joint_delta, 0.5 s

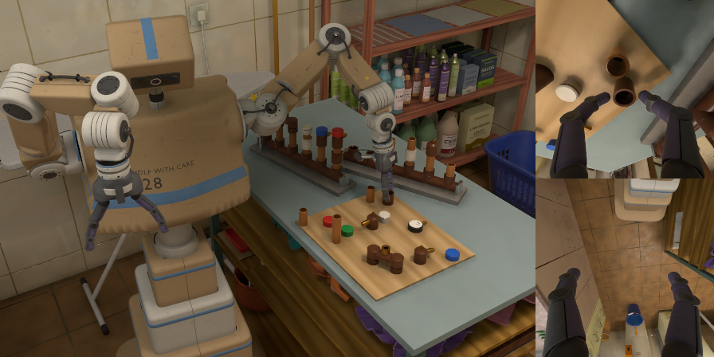R joints 149 3 -120 77 -84 59 61, 383 -143 1116, 0 0 -100, 0 100 0, 126, tips 0 -74 146, 0 74 147. L joints 47 130 -80 120 -46 3 50, 104 631 846, 10 14 -99, -80 60 0, 41, tips 0 29 146, 0 -29 146. Torso joints 427. Base. Camera 1363 -180 1826, -80 28 -53, 35 94 -4

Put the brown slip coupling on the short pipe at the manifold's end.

L503493486503510483501475t500490500i500508500 B500500500
